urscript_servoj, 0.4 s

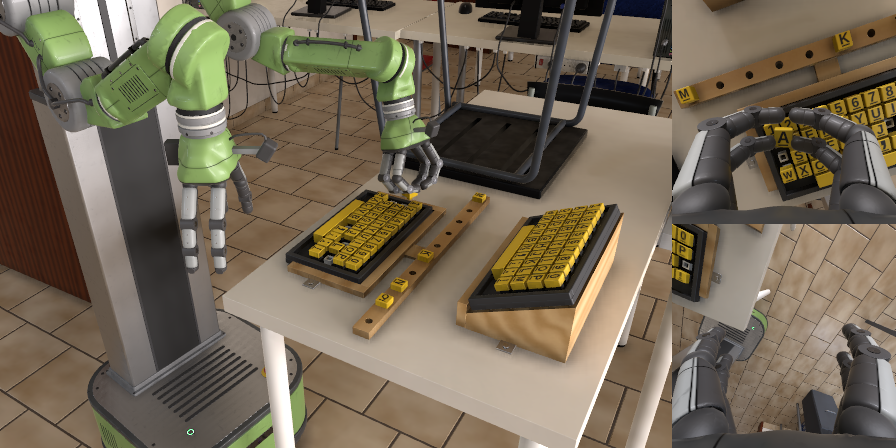R joints 1 -1 30 90 107 164 161, 478 -197 210, 1 2 -100, 57 -82 -1, 126, tips 18 -74 147, 18 74 147, -18 74 147, -18 -74 147. L joints 16 -24 43 72 35 -88 87, 476 270 73, 32 -7 -95, -20 -98 0, 3, tips 18 12 129, 18 -7 128, -18 -16 131, -18 16 131. Torso joints 802. Base. Camera 1092 -634 653, -58 63 -51, 75 66 -4
servoj([0.0098, -0.0196, 0.5222, 1.5684, 1.8648, 2.8614, 2.8061]) # right
rq_move(0) # right
set_thumb([0.018, -0.074, 0.147]) # right
set_index([0.018, 0.074, 0.147]) # right
set_middle([-0.018, 0.074, 0.147]) # right
set_ring([-0.018, -0.074, 0.147]) # right
servoj([0.2761, -0.4126, 0.7425, 1.2527, 0.6072, -1.5340, 1.5222]) # left
rq_move(249) # left
set_thumb([0.018, 0.012, 0.129]) # left
set_index([0.018, -0.007, 0.128]) # left
set_middle([-0.018, -0.016, 0.131]) # left
set_ring([-0.018, 0.016, 0.131]) # left
set_torso([0.802])
set_base([0.000, 0.000, 0.0000])

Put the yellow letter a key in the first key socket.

servoj([0.0095, -0.0176, 0.5199, 1.5686, 1.8659, 2.8599, 2.8077]) # right
servoj([0.2679, -0.4790, 0.7374, 1.2741, 0.4526, -1.4294, 1.8361]) # left
rq_move(255) # left
set_thumb([0.018, 0.011, 0.128]) # left
set_index([0.018, -0.005, 0.128]) # left
set_middle([-0.018, -0.008, 0.127]) # left
set_ring([-0.018, 0.008, 0.127]) # left
set_base([0.000, 0.000, 0.0001])
